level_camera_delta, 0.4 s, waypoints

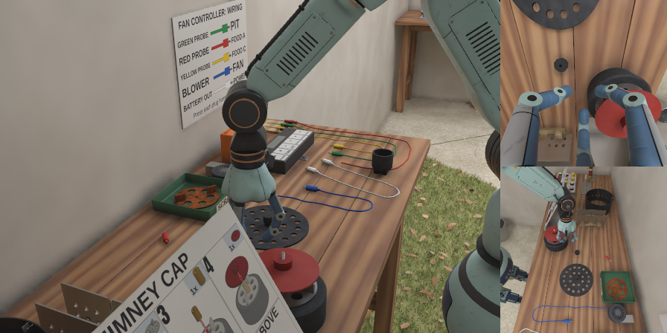R -17 509 786, 0 100 0, 58 0 -82, 40, tips 0 -28 147, 24 14 146, -24 14 146. Base. Camera 618, -2 42 91, 100 4 0

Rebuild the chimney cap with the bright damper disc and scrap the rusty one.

R465548551501466500501t500499500i500500500m500500500
